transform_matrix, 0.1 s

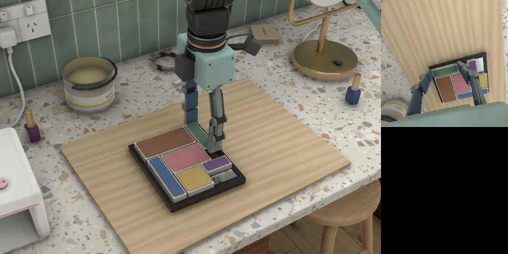R 549 165 46, -1 0 -100, -97 -22 1, 76. Camera -165 407 682, 73 -22 -64, -28 -96 2
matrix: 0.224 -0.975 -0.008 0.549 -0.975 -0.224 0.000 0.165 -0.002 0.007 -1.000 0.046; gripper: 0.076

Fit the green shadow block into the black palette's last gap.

matrix: 0.224 -0.975 -0.009 0.549 -0.975 -0.224 0.000 0.165 -0.002 0.008 -1.000 0.045; gripper: 0.091
